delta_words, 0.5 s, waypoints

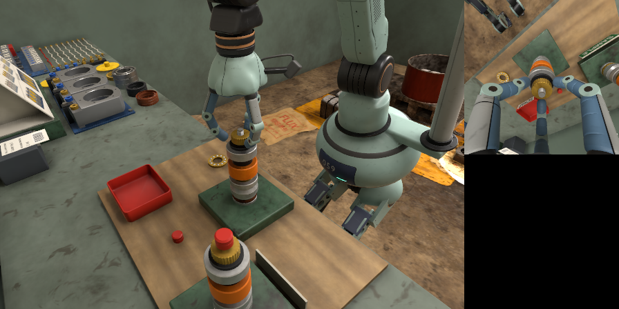R -7 301 470, -1 100 0, -51 -1 -86, 43, tips 0 -30 147, 26 15 146, -26 15 146. Base. Camera 1365, -4 60 80, 100 7 0

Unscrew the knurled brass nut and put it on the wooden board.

R away 1 cw 62 close 1t500500500i500500500m500500500 B500500500
